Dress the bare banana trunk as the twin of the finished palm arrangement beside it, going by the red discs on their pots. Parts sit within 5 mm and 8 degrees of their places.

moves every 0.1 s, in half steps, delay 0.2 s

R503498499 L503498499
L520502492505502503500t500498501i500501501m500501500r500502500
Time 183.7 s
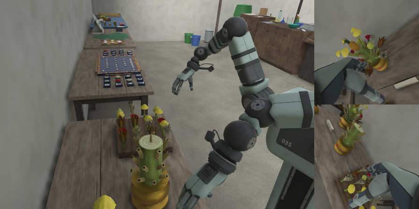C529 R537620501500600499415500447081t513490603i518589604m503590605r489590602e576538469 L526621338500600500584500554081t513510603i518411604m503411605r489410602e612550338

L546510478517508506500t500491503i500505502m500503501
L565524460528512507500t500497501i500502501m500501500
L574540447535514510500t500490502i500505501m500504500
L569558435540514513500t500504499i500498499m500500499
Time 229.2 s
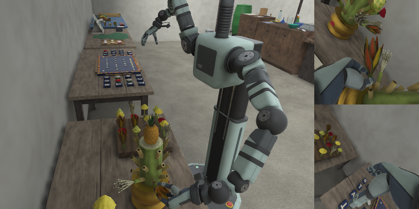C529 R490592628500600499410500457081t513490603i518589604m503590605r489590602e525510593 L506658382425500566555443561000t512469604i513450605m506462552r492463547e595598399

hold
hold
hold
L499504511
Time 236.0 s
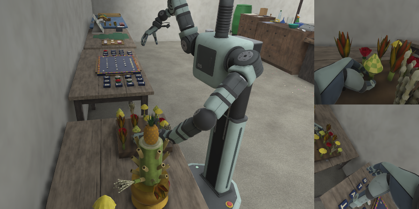C529 R490592629500600499410500457081t513490603i518589604m503590605r489590602e525510593 L476691498475558577595500531007t513475604i513448605m505463562r492466555e550619433

Lt500498500i500504500
Lt501497499i501504498
Lt501492498i501507497m501500497r500500498
L503496499t501490497i502508496
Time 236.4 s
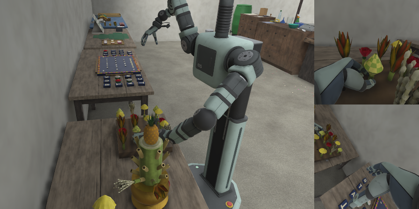C529 R490592629500600499410500457081t513490603i518589604m503590605r489590602e525510593 L476691498475558577595500531005t513474605i513451606m505463562r492466555e550619433

L503482499t501490497i501508497r500500497
L504464497m500500497
L505446494502498501500r500500498
L507438486503496504500m500500497r500500498
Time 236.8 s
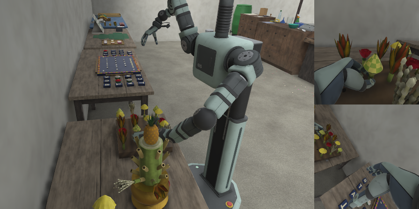C529 R490592629500600499410500457081t513490603i518589604m503590605r489590602e525510593 L476688498475558577595500531003t513472604i513451605m506463559r492466553e550616431

L522444458506492505500
L540452430510486507500m500500497r500500498e552482436
L556456411514484507500e573484431
L564456408515484505500m500500498r500500498e580478434
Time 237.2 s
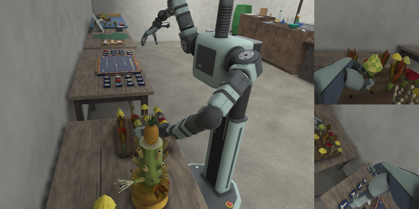C529 R490593629501600499410500457081t513490603i518589604m503590605r489590602e525510593 L480676490468554578593501538002t513472604i513451605m506463556r492466551e555610420

L570454409516486503500m500500498r500499498e585472438
L573452411516486503500
L574452414516488503500
L575450416517488501500
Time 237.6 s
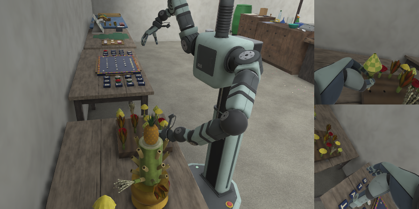C529 R490592628500600499410500457081t513490603i518589604m503590605r489590602e525510593 L494665470457544579588499548002t513471604i513451605m506463554r492466548e574604406

L574448418517490501500i501508498m500499499r500499499
L574448418517490501500
L573448417517490501500
L569448415517490501500
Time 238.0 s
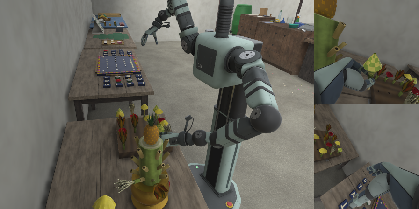C529 R490592628500600499410500457081t513490603i518589604m503590605r489590602e525510593 L510654452450534580583493555002t513471604i513452605m506462553r492465547e595593398

L564446411517490501500
L557448408517488501500t501492498i502509497
L548450399516486503500
L536454396514486507500
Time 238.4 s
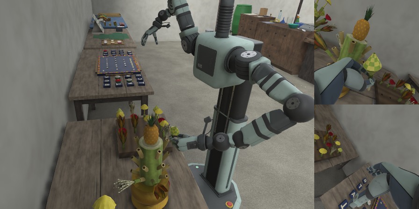C529 R490592628500600499410500457081t513490603i518589604m503590605r489590602e525510593 L524642432443523579578486561002t513471604i513452605m506462553r492464547e618582399

L521462395514484509500
L506468394511482510500
L490478400508482511500
L479488415507484512500
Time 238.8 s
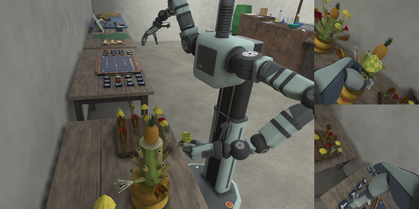C529 R490592628500600499410500457081t513490603i518589604m503590605r489590602e525510593 L528633409432512573571484569002t513471604i514452605m506462553r492464547e628579402

L474496430506484512500
L471502444504484511500
L472508460503488508500e452522488
L477512478502490505500e461524493
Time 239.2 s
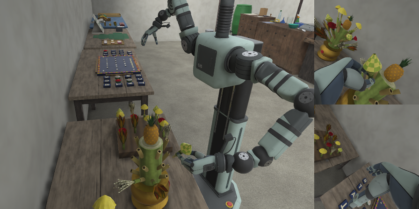C529 R490592628500600499410500457081t513490603i518589604m503590605r489590602e525510593 L522632392424503565564487576002t513471604i514452605m506462553r492464547e618581399

L489508490e479514497
L496500498501498503500e494504499
hold
hold
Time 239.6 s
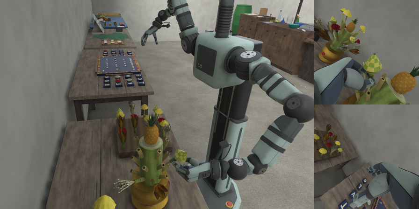C529 R490592628500600499410500457081t513490603i518589604m503590605r489590602e525510593 L519634389421500561561488578002t513471604i514452605m506462553r492464547e613584398

hold
Lt502492498r500499500
L501500503
hold
hold
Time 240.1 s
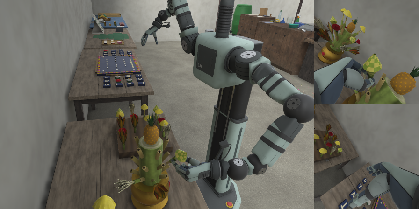C529 R490592628500600499410500457081t513490603i518589604m503590605r489590602e525510593 L519634389421500561561488578002t513471604i514452605m506462553r492464547e613585398

hold
L496506505499500497500
L491514509500502496500
L490516511
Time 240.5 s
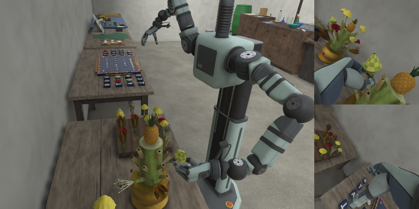C529 R490592628500600499410500457081t513490603i518589604m503590605r489590602e525510593 L518634389421500561561487578002t513471604i514452605m506462553r492463547e613585398

L493514510
L496510509
L497508507
L497508505
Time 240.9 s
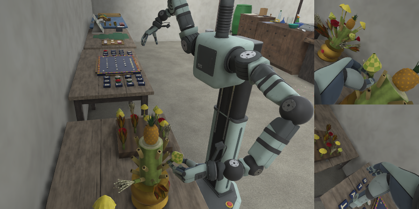C529 R490592628500600499410500457081t513490603i518589604m503590605r489590602e525510593 L516638391422501562561486578002t513471604i514452605m506462553r492463547e610586398

L497506505
L498504504
hold
hold
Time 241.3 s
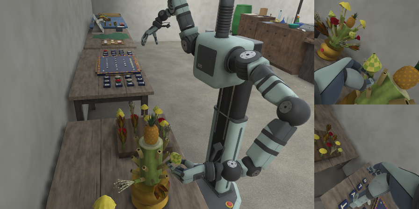C529 R490592628500600499410500457081t513490603i518589604m503590605r489590602e525510593 L516639392422501562561486578002t513471604i514452605m506462553r492463547e608588398

hold
hold
L497508507
L492518512
L489522515
